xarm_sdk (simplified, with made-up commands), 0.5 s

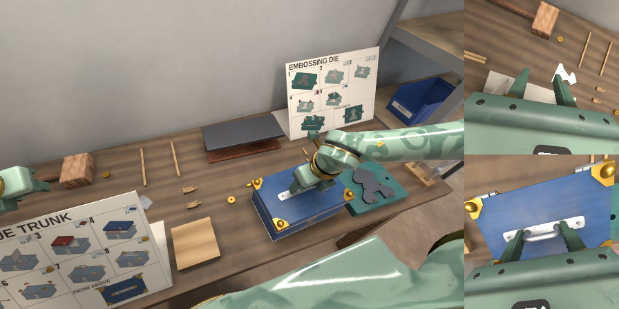R 330 -327 959, 20 1 -98, 4 -100 0, 64. L 475 312 1072, 49 5 -87, 10 -99 0, 44. Base. Camera 100 -26 1502, 59 -21 -78, -34 -94 0
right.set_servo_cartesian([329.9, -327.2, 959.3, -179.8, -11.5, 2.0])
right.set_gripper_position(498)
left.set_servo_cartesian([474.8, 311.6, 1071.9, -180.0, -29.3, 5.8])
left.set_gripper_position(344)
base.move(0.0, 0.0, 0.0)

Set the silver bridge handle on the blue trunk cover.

right.set_servo_cartesian([329.2, -327.7, 960.5, -180.2, -11.3, 2.1])
right.set_gripper_position(630)
left.set_servo_cartesian([475.1, 311.8, 1071.6, -180.0, -29.3, 5.9])
base.move(0.0, 0.1, 0.0)
